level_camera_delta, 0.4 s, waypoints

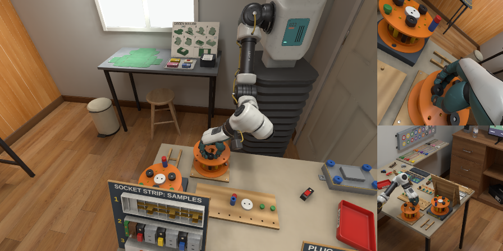R 65 574 488, 0 100 0, -96 0 28, 19, tips 15 30 124, 24 64 125, 6 63 125, -10 43 56, -22 42 51. Base. Camera 685, -2 65 76, 100 4 0

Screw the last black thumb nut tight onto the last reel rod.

R501500500500451500505t499497500i500504500m500503500r500500500l501499501 B500500500
